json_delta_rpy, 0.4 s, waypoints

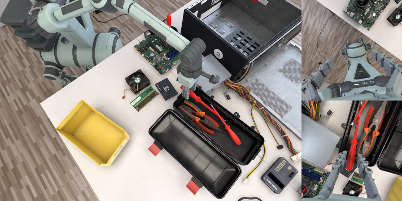R 706 -438 120, 12 -2 -99, -54 -84 -5, 33. L 372 23 327, 0 0 -100, 0 -100 0, 116. Camera 610 -748 764, -8 37 -92, 99 9 -5

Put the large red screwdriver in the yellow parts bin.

{"right": {"position": {"x": 0.3, "y": 0.7, "z": 0.2}, "rotation": {"roll": 0.6, "pitch": 0.1, "yaw": -0.1}, "grip": 0.00}, "left": {"position": {"x": -0.5, "y": -0.7, "z": 0.1}}}
